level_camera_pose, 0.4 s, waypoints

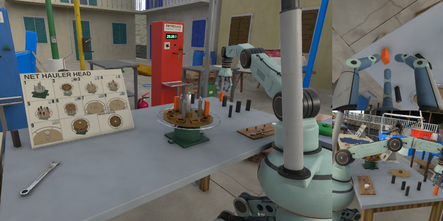R 410 313 1462, 0 100 0, -43 -1 -90, 39, tips 0 -28 146, 24 14 146, -24 14 147. Base. Camera 403, 1 31 95, 100 -2 0
R602578616500600500457499410039t500500500i500500500m500500500 B500500500

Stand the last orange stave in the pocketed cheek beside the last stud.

R602584616500600500457500410039i500499500m500499499
